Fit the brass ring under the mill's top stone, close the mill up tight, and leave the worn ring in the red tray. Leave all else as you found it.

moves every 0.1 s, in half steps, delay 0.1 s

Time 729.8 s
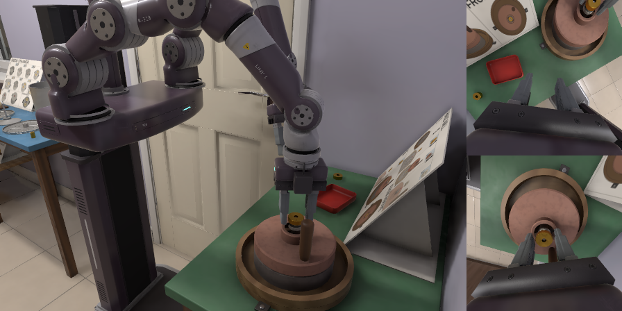C524 R531600388500600500599500487041e482497406 L537588443511593464404500472046e504472483

R498498501499614498500
R498498501499614498500
R498498501500614500500
R498498501500614500500
R498498501500608500460
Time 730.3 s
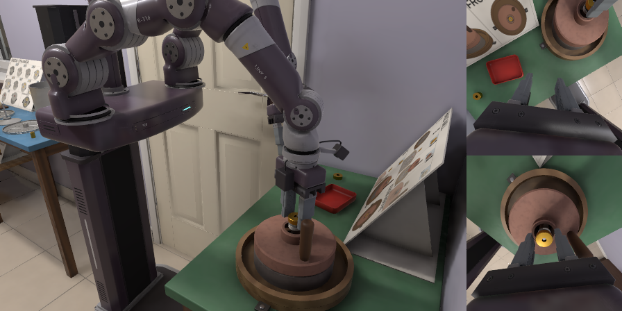C524 R531600388500600500540500408041e481498406 L537588443511593464404500472046e504472483

R498498501499568498500
hold
hold
hold
hold
hold
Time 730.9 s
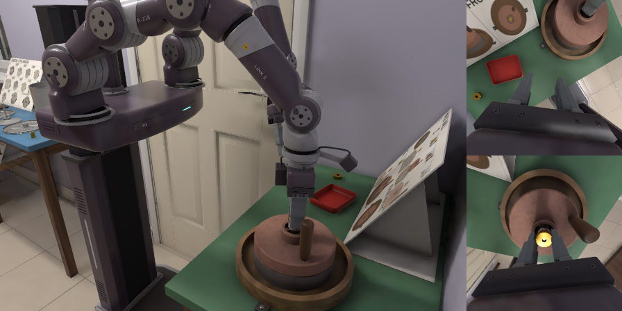C524 R531600388501600500490500401030e481497406 L537588443511593464404500472046e504472483

R497498500500454500500
R497498500500408500500
R498498501500386500500
R498498501500386500500
R498498501500386500500
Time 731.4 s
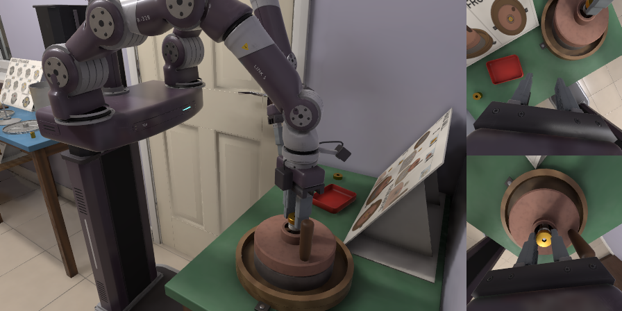C524 R531600388501600500559500419029e481497406 L537588443511593464404500472046e504472483

R498498501498386501500
R498498501498386501500
R498498501498384501500
R498498501498384501500
R497498500498386501500
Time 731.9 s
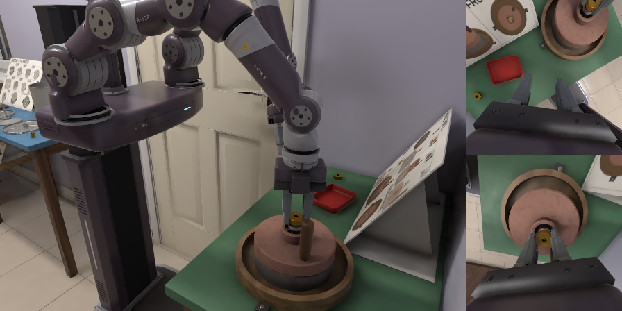C524 R531600388501600500600499500029e481497406 L537588443511593464404500472046e504472482

R497498500498386501500
R497498500498384501500
R498498501498384501500
R498498501498386501500
R498498501498386501500
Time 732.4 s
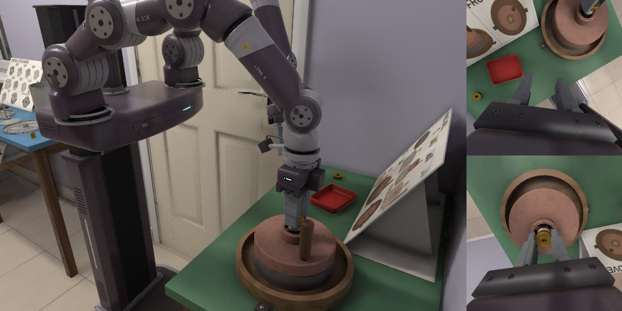C524 R531600388500600500551500586029e481498406 L537588443511593464404500472046e504472483

R498498501500386500500
R497498500500386500500
R497498500498386501500
R497498500500386500500
R498498501500384500500
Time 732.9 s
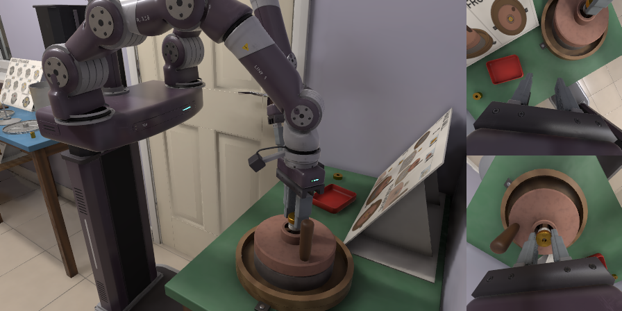C524 R531600388500600500452500587029e481498406 L537588443511593464404500472046e504472483

R498498501499386498500
R498498501500386500500
R498498501500386500500
R498498501500386500500
R497498500500386500500
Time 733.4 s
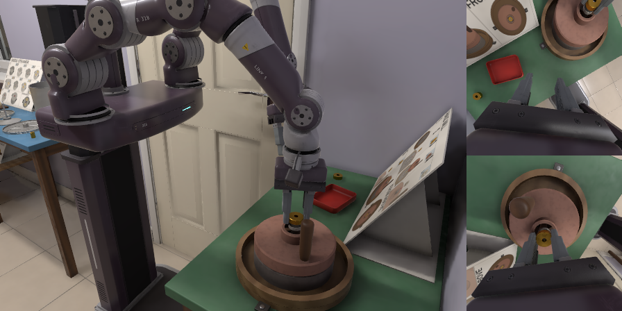C524 R531600388500600500400500503029e481498406 L537588443511593464404500472046e504472483

R497498500500386500500
R498498501500384500500
R498498501500394500512
R498498501500432500500
R498498501500482500500
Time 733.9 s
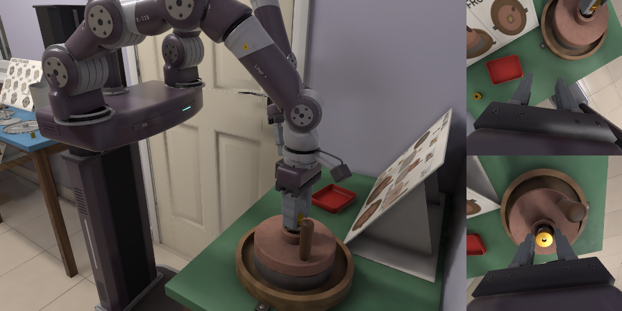C524 R531600388500600500442500418041e481498406 L537588443511593464404500472046e504472483

R497498500500544500500
R497498500500590500500
R498498501499610498500
R498498501499614498500
R498498501500616500500
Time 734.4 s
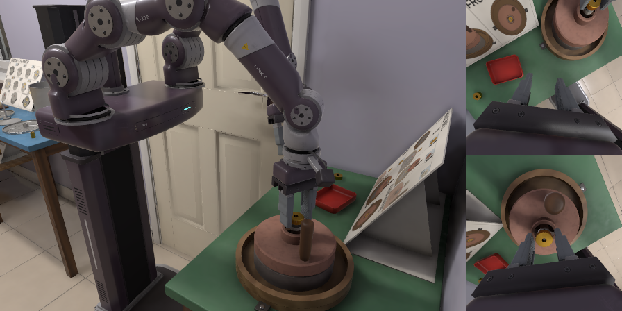C524 R531600388500600500407500464041e481498406 L537588443511593464404500472046e504472483

R497498500500614500500
R497498500500614500500
R498498501500614500500
R498498501500616500500
R498498501500616500500
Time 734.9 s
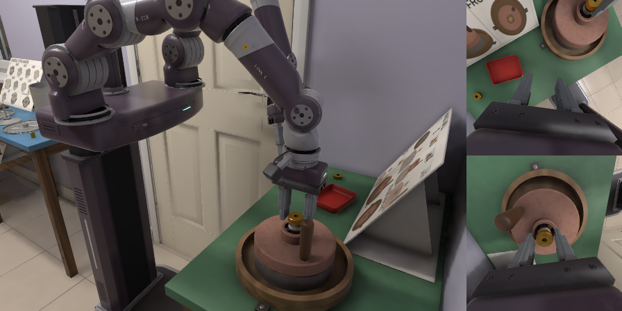C524 R531600388500600500422500562041e481498406 L537588443511593464404500472046e504472483

R498498501500614500500
R498498501500614500500
R496500501500614500500e506496498 Le500502500
R497500500499614498500
R498498501499614498500
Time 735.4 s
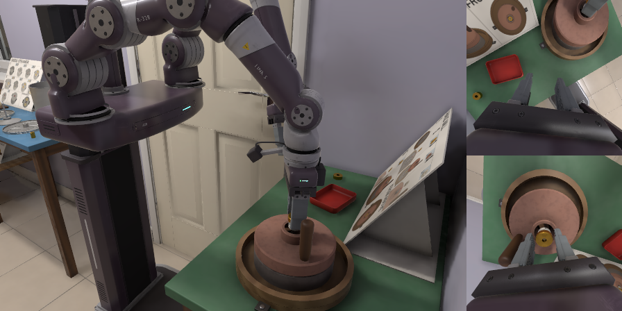C524 R531600388500600500514500599041e481498406 L537588443511593464404500472046e504472483

R498498501500614500500
R498496501502616499500
R498498501499614498500
R498498501499614498500
R498498501500614500500
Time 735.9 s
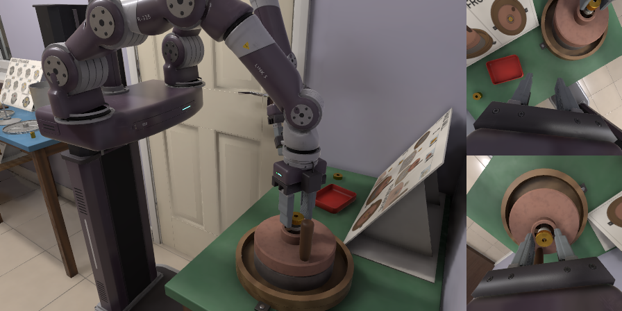C524 R531600388500600499592500538041e481497406 L537588443511593464404500472046e504472483

R497498500502614499500
R497498500500614500500
R497498500500616500500
R498498501499614498500
R498498501499614498500
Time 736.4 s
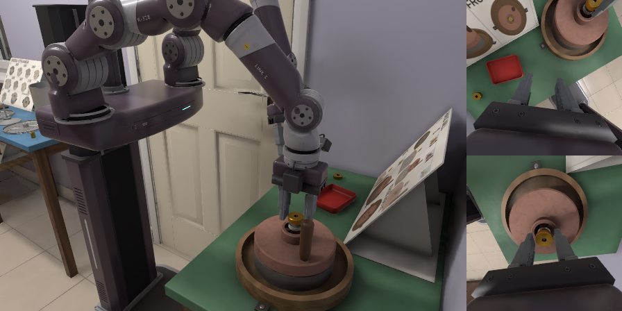C524 R531600388500600500580500439041e481497406 L537588443511593464404500472046e504472483

R498498501499614498500
R500498500500614500500
R498498501500608500460
R498498501500568500500
hold
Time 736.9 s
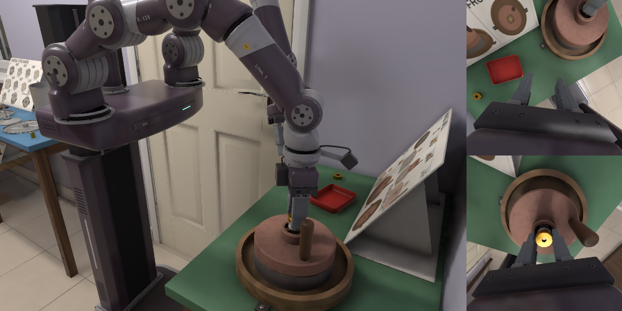C524 R531600388500600500494500400029e481497406 L537588443511593464404500472046e504472483

hold
hold
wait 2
R497498500500454500500
R497498500500408500500
R497498500500388500500
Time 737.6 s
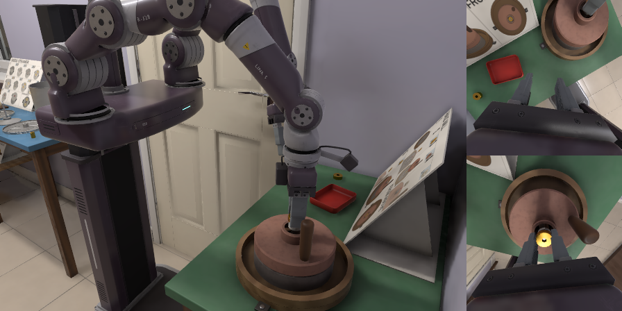C524 R531600388500600500502500400029e481497406 L537588443511593464404500472046e504472483

R497498500500386500500
R497498500500384500500
R497498500500386500500
R497498500500386500500
R497498500500384500500
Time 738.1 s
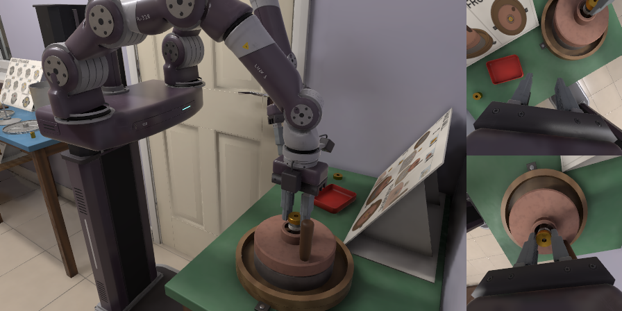C524 R531600388500600500587500450029e481497406 L537588443511593464404500472046e504472483

R497498500500386500500
R497498500500386500500
R497498500500386500500
R497498500500384500500
R497498500500386500500
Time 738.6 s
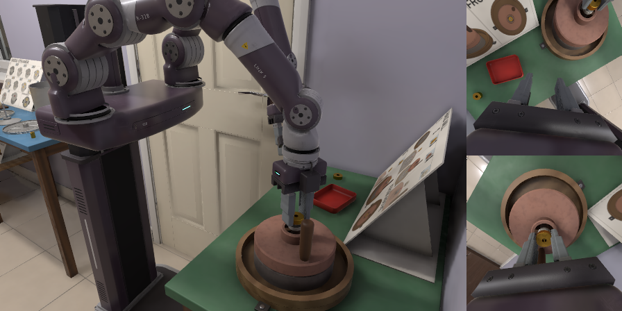C524 R531600388501600500587500549029e481497406 L537588443511593464404500472046e504472483

R497498500498386501500
R498498501498386501500
R498498501500384500500
R498498501498386501500
R498498501498386501500
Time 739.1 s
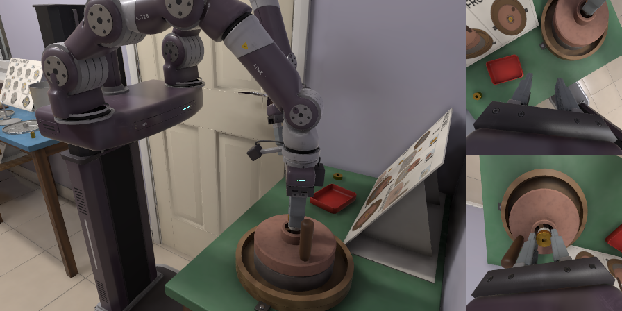C524 R531600388501600500502500600029e481497406 L537588443511593464404500472046e504472483

R498498501500386500500
R498498501500384500500
R498498501498384501500
R498498501498386501500
R498498501500386500500
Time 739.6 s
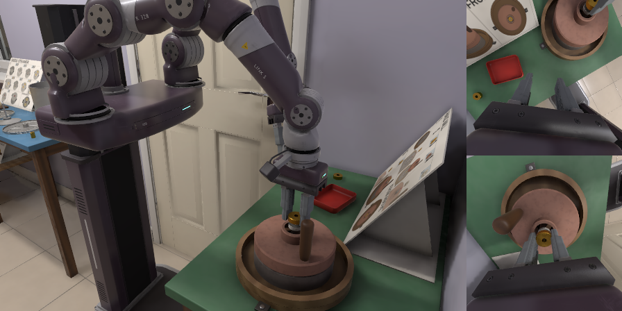C524 R531600388500600500414500552029e481497406 L537588443511593464404500472046e504472483

R498498501500386500500
R498498501500386500500
R498498501500386500500
R498498501500384500500
R498498501500392500512
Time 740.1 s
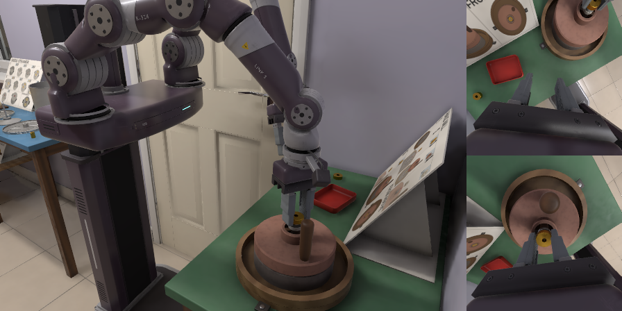C524 R531600388500600500412500453029e481498406 L537588443511593464404500472046e504472483

R498498501500432500500
R497498500500484500500
R497498500500544500500
R497498500500590500500
R498498501500612500500
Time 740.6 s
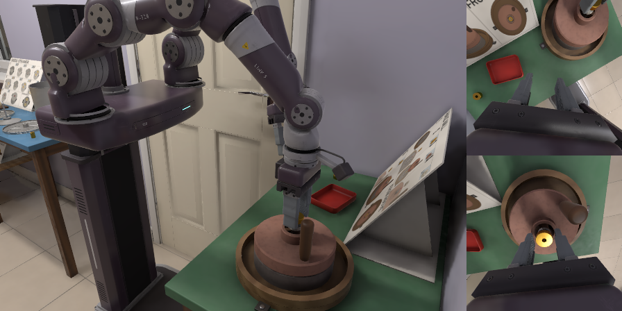C524 R531600388500600500436500423041e481498406 L537588443511593464404500472046e504472483

R498498501500614500500
R497498502499614498500
R498498501499614498500
R498498501500614500500
R498498501500614500500
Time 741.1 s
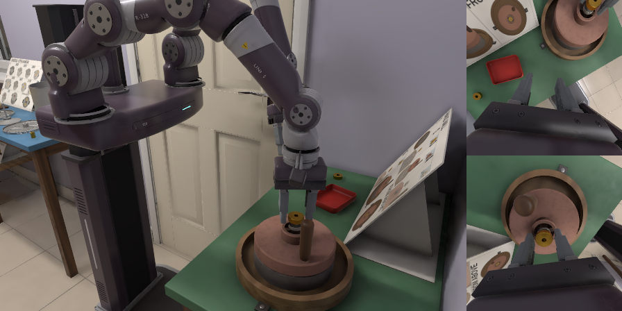C524 R531600388501600500401501515041e481497406 L537588443511593464404500472046e504472483

R497498500500616500500
R497498500500616500500
R498498501500614500500
R498498501500614500500
R498498501500614500500
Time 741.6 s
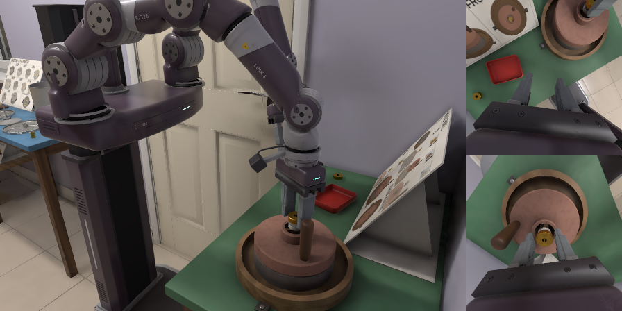C524 R531600388500600500463500593041e481498406 L537588443511593464404500472046e504472483

R497498500500614500500
R498498501500614500500
R498498501499606498460
R498498501499568498500
R498498501500518500500
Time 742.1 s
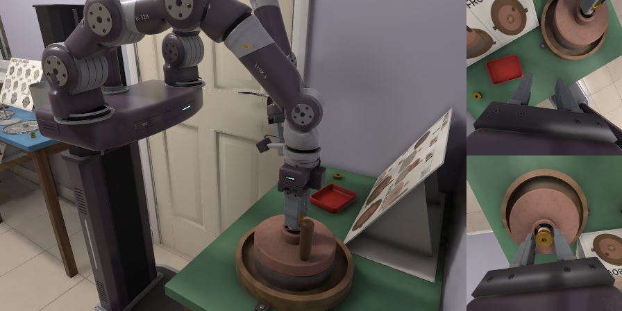C524 R531600388500600500560500580030e481498406 L537588443511593464404500472046e504472483

R498498501500456500500
R498496501500410500500
R498496501500388500500
R498496501500386500500
R497496500500386500500
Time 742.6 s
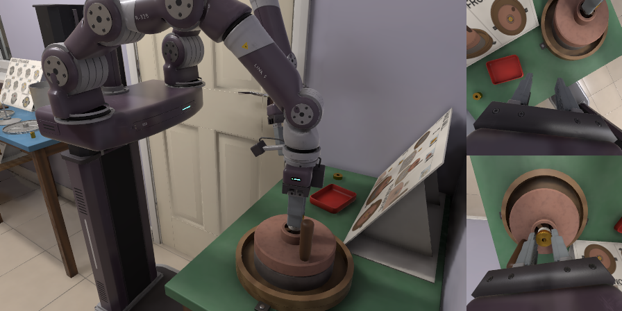C524 R531600388500600500522500598030e481498406 L537588443511593464404500472046e504472483

R497494500500386500500
R497494500501386502500
R498494501501386502500
R497494500500386500500
R497492500500386500500
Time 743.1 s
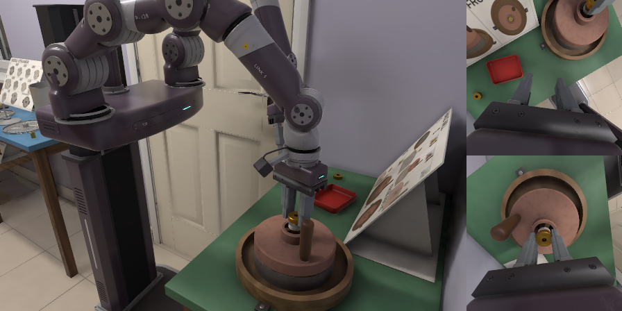C524 R531599388500600500427500568030e481498406 L537588443511593464404500472046e504472483

R497492500500386500500
R498492501500384500500
R498492501500384500500
R498498501500386500500
R498498501500386500500
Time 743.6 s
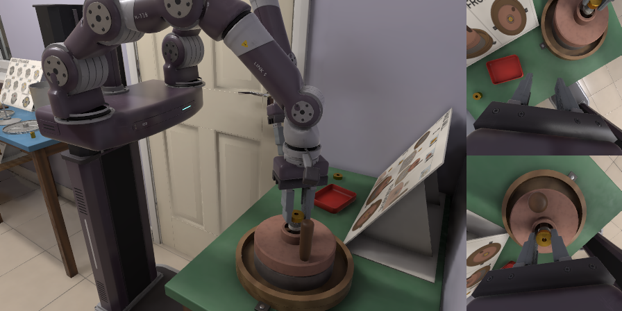C524 R531598388500600500404500472029e481497406 L537588443511593464404500472046e504472483

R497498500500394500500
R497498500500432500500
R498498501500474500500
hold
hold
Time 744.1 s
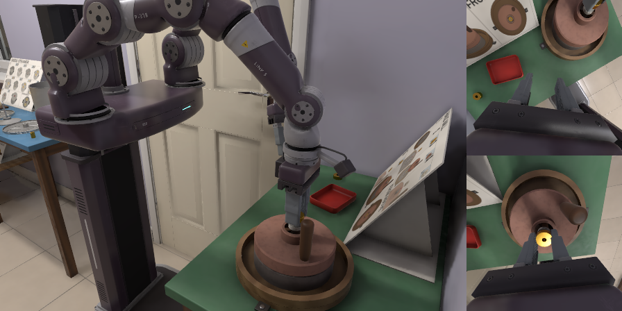C524 R531598388500600500446500416029e481497406 L537588443511593464404500472046e504472483

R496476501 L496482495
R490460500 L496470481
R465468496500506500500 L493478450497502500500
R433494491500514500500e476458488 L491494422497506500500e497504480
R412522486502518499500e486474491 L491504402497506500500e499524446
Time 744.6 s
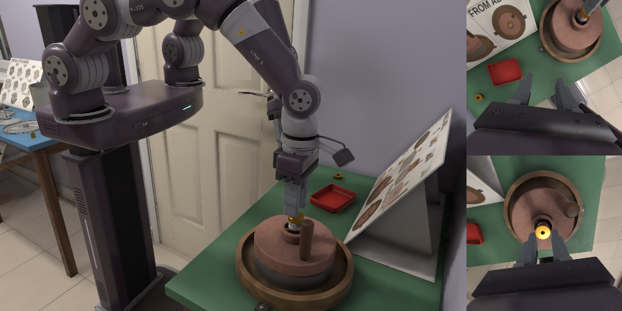C524 R529593388500600499445500416030e478492407 L536584439511592463404500473046e502470481

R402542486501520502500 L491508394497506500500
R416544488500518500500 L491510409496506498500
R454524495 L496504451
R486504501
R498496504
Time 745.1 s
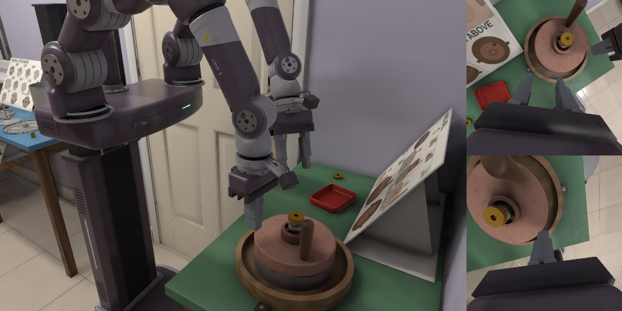C524 R509601385501600500434501425000e472487402 L534587417509592461403500477046e502476469

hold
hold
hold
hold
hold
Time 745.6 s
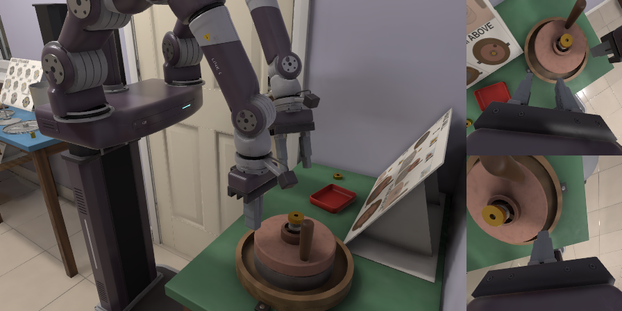C524 R509601385501600500434500425000e472487402 L534586417509591461403500477046e502476469

hold
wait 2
R510482503500500500540 Le495508504
R524464505500500500540
R547454510500494500539
R571458511500486500500
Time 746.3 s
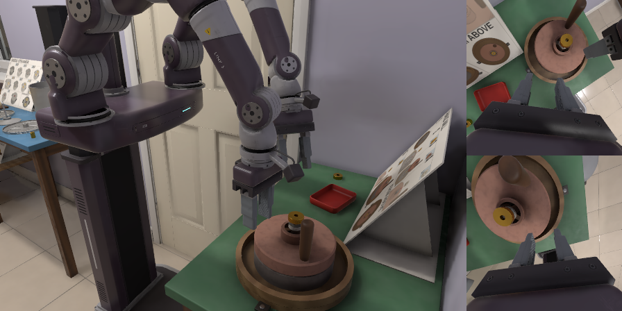C524 R514595386501600500435500424048e472486405 L534586417509591461403500477046e501476470

R585478513501480502500
R586496515500478500500
R558518511500484500500
R525530506
R504530502
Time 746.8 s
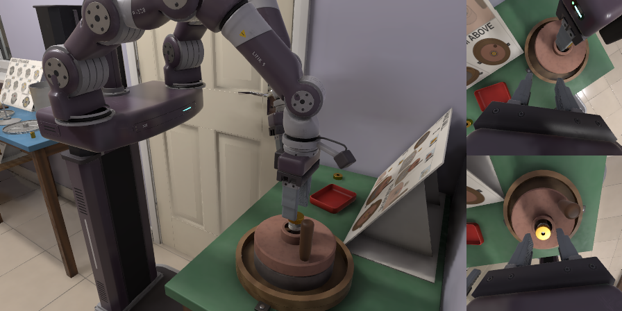C524 R531595388499600500446500416048e479494407 L534586417509591461403500477046e501477470

R498524501
R497514500
hold
R498500501
hold
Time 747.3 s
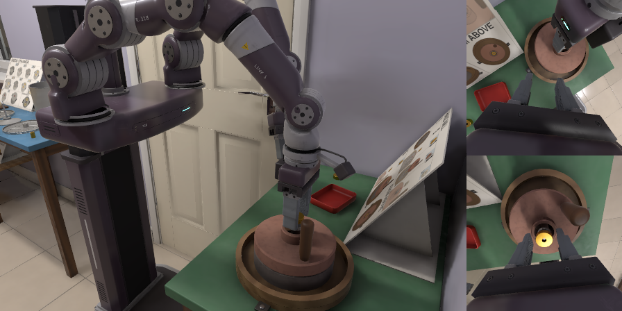C524 R531600388500600500446500416048e481498406 L534586417509591461403500477046e501477470

R497498502500500500460
R498498501500500500460
R498498501500500500460
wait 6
R498496501
R498492501
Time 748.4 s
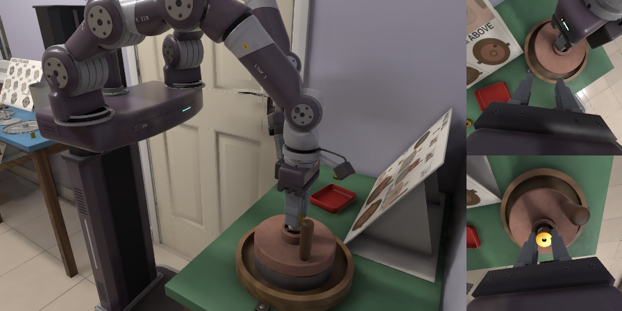C524 R531600388500600500446500416029e481498406 L534586417509591461403500477046e501477470

hold
L497498502
hold
R498492501
hold
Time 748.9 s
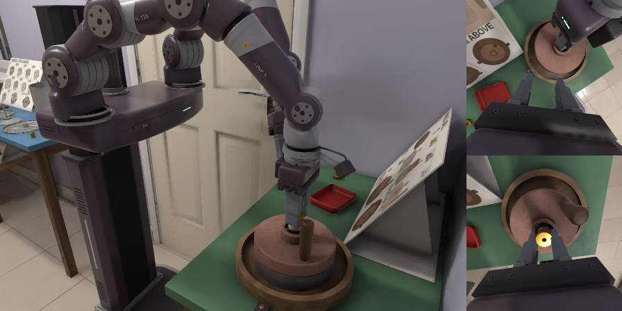C524 R531599388500600500446500416029e481497406 L534586417509591461403500477046e501476470

hold
R498478501
R493460500
R465468496499506498500
R432492493500514500500
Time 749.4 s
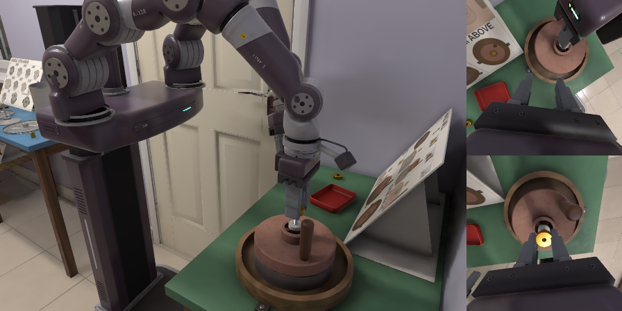C524 R530594388500600500446500416029e479494407 L534586417509591461403500477046e501476470

R412520489500518500500
R403540488501520502500 L497496500
R399552486501520502500 L498484494
R402552486500520500500 L498476484
R400550487498520501500 L494486459500502500500
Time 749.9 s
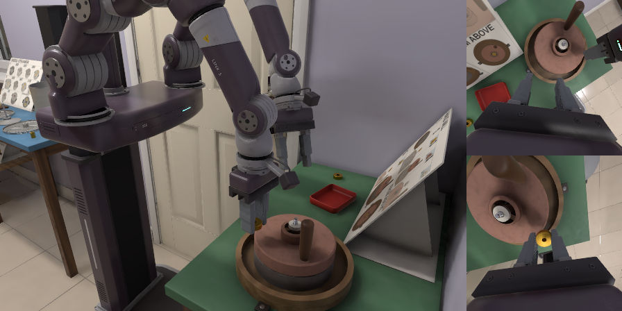C524 R505604385501600500431501427029e470488401 L534584415509592461403500477046e500475469

R402552489498520501500 L492502433497504500500
R412564489498518501500 L492516413497506500500
R428574491500516500500 L493522408497506500500
R456574495 L491524409496504498500
R484564499 L493524418494504499500
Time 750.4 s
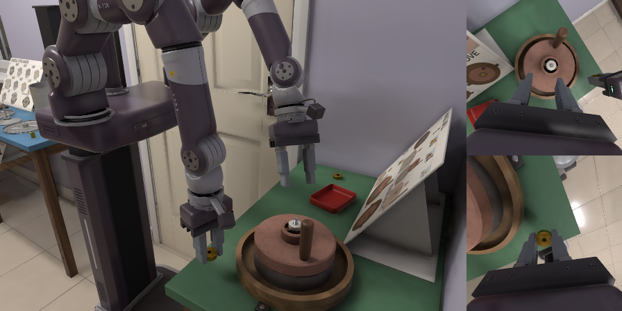C524 R485620382501600500421501438029e468494394 L532587397508591460402500481046e500483460

R495548504498500501500 L495524444
R500530503 L496524471497502500500
R500514503 L497516490
hold
L500498500
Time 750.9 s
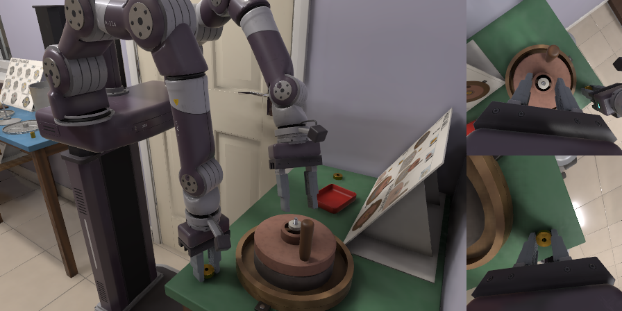C524 R484629382500600500421500438029e470504391 L531593386507591458401500483046e499492453

hold
hold
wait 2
L498498504
L498496504
hold
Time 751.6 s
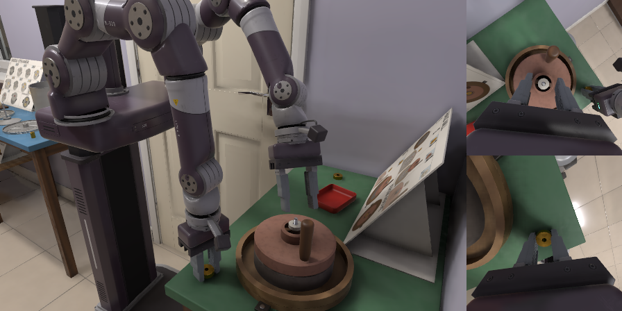C524 R484629382500600500421500438029e470504391 L531593386507590458401500483046e499492453

hold
hold
hold
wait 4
R500502503500500500525 L498520501
R500500503 L496540501
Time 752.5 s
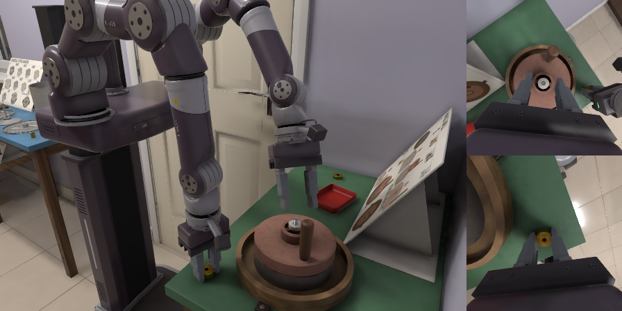C524 R484629382500600500421500438031e470504391 L531593386507590458401500483046e499492453

L496546501
L498538501
L497524502
hold
R500496503
